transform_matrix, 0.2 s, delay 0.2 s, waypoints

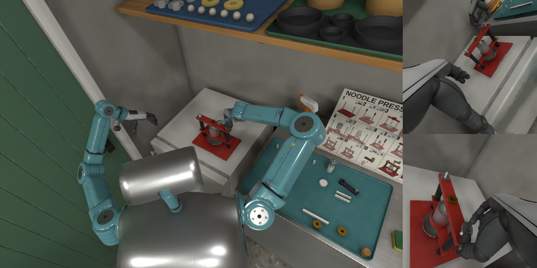R 563 -197 130, -1 16 -99, 100 9 1, 12, tips 17 27 106, 17 65 108, 6 45 64. L 552 198 202, 0 0 -100, -50 86 0, 96, tips 15 12 123, 21 -106 124, 4 -106 125. Base. Camera -199 -162 986, 65 8 -76, -5 -99 -15
right matrix: -0.087 0.996 -0.006 0.563 0.983 0.087 0.160 -0.197 0.160 0.008 -0.987 0.130; gripper: 0.012; thumb: 0.017 0.027 0.106; index: 0.017 0.065 0.108; middle: 0.006 0.045 0.064
left matrix: -0.864 -0.503 0.000 0.552 -0.503 0.864 -0.004 0.198 0.002 -0.004 -1.000 0.202; gripper: 0.096; thumb: 0.015 0.012 0.123; index: 0.021 -0.106 0.124; middle: 0.004 -0.106 0.125
base: 0.000 0.000 0.000

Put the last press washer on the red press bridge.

right matrix: -0.088 0.996 -0.004 0.563 0.984 0.087 0.158 -0.197 0.158 0.010 -0.987 0.123; gripper: 0.008; thumb: 0.017 0.029 0.105; index: 0.018 0.061 0.106
left matrix: -0.860 -0.510 -0.005 0.552 -0.510 0.860 -0.005 0.198 0.006 -0.002 -1.000 0.202
base: 0.000 0.000 0.001
